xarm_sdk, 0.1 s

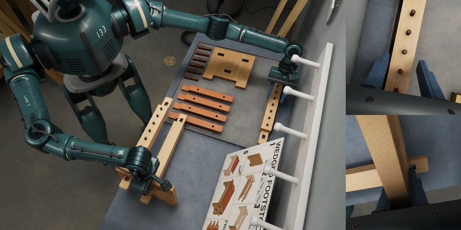R 580 -33 960, 1 -1 -100, 62 -79 1, 18. L 501 585 889, 26 -36 -90, -79 -62 2, 45. Base. Camera 888 -50 1863, -47 20 -86, 50 87 -7
right.set_servo_cartesian([579.8, -33.2, 960.2, 179.2, -0.1, 38.2])
right.set_gripper_position(139)
left.set_servo_cartesian([501.1, 584.9, 889.4, 178.5, -26.2, -51.2])
left.set_gripper_position(344)
base.move(0.0, 0.0, 0.0)

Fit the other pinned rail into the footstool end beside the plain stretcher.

right.set_servo_cartesian([579.7, -33.9, 956.5, 180.3, -0.1, 38.4])
right.set_gripper_position(2)
left.set_servo_cartesian([502.9, 584.0, 874.6, 178.5, -26.1, -51.2])
base.move(0.0, -0.1, 0.0)
